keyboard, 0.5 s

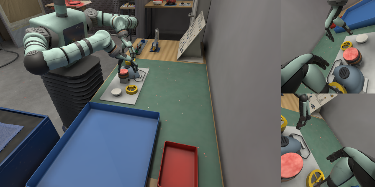R -85 437 756, 0 100 0, 100 0 7, 73, tips 13 -4 105, 18 80 107, 4 83 105. L -93 430 919, -6 100 -7, -73 0 68, 68, tips 12 1 104, 18 -80 106, 3 -80 105. Base. Camera 1410, -2 62 78, 100 3 0

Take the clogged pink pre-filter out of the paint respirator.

R> a30 r1 w61 q4
